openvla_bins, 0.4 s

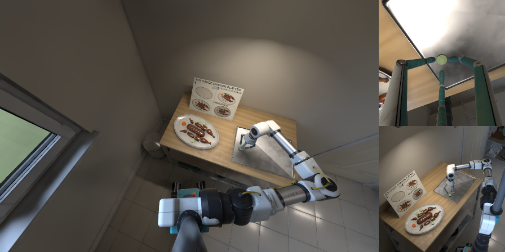R 418 164 1032, 0 49 87, 22 85 -48, 40, tips 0 -27 199, 23 13 200, -23 13 200. Base. Camera 1036, -1 -49 -87

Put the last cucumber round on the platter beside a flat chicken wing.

129 139 147 128 128 128 59 128 128 128 128 128 128 128 128 128 128 128 128
